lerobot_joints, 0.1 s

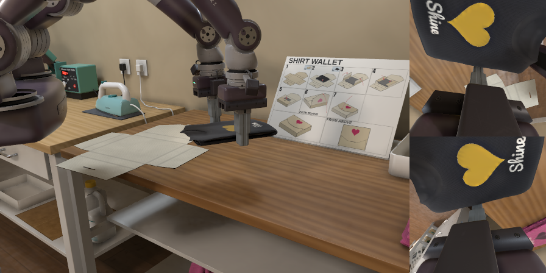R joints 4 42 15 82 1 41 -95, 520 -218 145, -1 1 -100, 100 0 -1, 0. L joints -28 51 11 68 1 48 -63, 515 -53 146, 2 -3 -100, -100 0 -2, 0. Torso joints 754. Base. Camera 209 -944 397, 28 91 -29, 95 -31 -4
{"right_j1.pos": 4.1, "right_j2.pos": 42.3, "right_j3.pos": 15.2, "right_j4.pos": 81.7, "right_j5.pos": 1.1, "right_j6.pos": 41.2, "right_j7.pos": -94.7, "right_grip.pos": 0, "left_j1.pos": -27.8, "left_j2.pos": 51.5, "left_j3.pos": 10.6, "left_j4.pos": 68.5, "left_j5.pos": 1.2, "left_j6.pos": 47.8, "left_j7.pos": -62.8, "left_grip.pos": 0, "t1.pos": 753.9, "forward.pos": 0.0, "left.pos": 0.0, "turn_left.pos": 0.0}

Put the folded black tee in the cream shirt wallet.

{"right_j1.pos": 4.2, "right_j2.pos": 42.7, "right_j3.pos": 15.1, "right_j4.pos": 81.3, "right_j5.pos": 1.3, "right_j6.pos": 41.5, "right_j7.pos": -94.9, "right_grip.pos": 0, "left_j1.pos": -27.8, "left_j2.pos": 51.9, "left_j3.pos": 10.4, "left_j4.pos": 68.0, "left_j5.pos": 1.4, "left_j6.pos": 48.0, "left_j7.pos": -62.9, "left_grip.pos": 0, "t1.pos": 753.9, "forward.pos": -7.0, "left.pos": 11.2, "turn_left.pos": -1.1}
